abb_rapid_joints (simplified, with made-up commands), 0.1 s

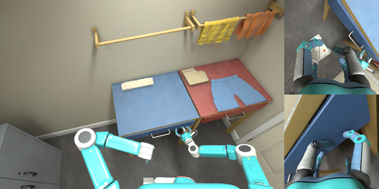R joints 53 32 -94 90 -25 -59 -68, 534 -102 709, 89 23 -40, -39 -8 -92, 70, tips 0 -11 122, 46 0 123, 0 72 123, -37 0 124. L joints 84 57 -82 142 71 -87 -62, 328 183 897, 26 7 -96, 94 22 27, 71, tips 0 12 123, 36 0 123, 0 -73 123, -37 0 123. Torso joints 402. Base. Camera 91 150 1868, 56 4 -83, 1 -100 -5
T_ROB_R: MoveAbsJ [53.0,32.1,-94.4,90.1,-24.7,-59.1,-67.5], v10, fine, tool0;
T_ROB_R: g_MoveTo 69.6;
T_ROB_R: Set_thumb [0.0,-10.6,121.7];
T_ROB_R: Set_index [45.9,0.0,123.0];
T_ROB_R: Set_middle [0.0,72.4,123.2];
T_ROB_R: Set_ring [-36.8,0.0,123.5];
T_ROB_L: MoveAbsJ [84.1,56.5,-81.9,142.2,71.0,-87.4,-61.9], v10, fine, tool0;
T_ROB_L: g_MoveTo 71.1;
T_ROB_L: Set_thumb [0.0,11.6,123.4];
T_ROB_L: Set_index [36.2,0.0,122.9];
T_ROB_L: Set_middle [0.0,-72.9,123.2];
T_ROB_L: Set_ring [-36.7,0.0,123.0];
Set_torso [401.7];
Set_base [0.0,0.0,0.0];

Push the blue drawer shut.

T_ROB_R: MoveAbsJ [53.5,31.6,-94.1,89.2,-24.3,-58.4,-67.6], v50, fine, tool0;
T_ROB_R: g_MoveTo 77.0;
T_ROB_R: Set_thumb [0.0,-17.5,126.7];
T_ROB_R: Set_index [45.7,0.0,123.1];
T_ROB_R: Set_middle [0.0,72.0,123.5];
T_ROB_R: Set_ring [-36.7,0.0,123.6];
T_ROB_L: MoveAbsJ [84.1,56.7,-81.9,142.0,71.0,-87.2,-62.1], v10, fine, tool0;
T_ROB_L: Set_thumb [0.0,11.1,123.0];
T_ROB_L: Set_index [36.4,0.0,123.5];
T_ROB_L: Set_middle [0.0,-72.3,123.6];
T_ROB_L: Set_ring [-36.9,0.0,123.8];
Set_base [-0.1,0.0,0.0];
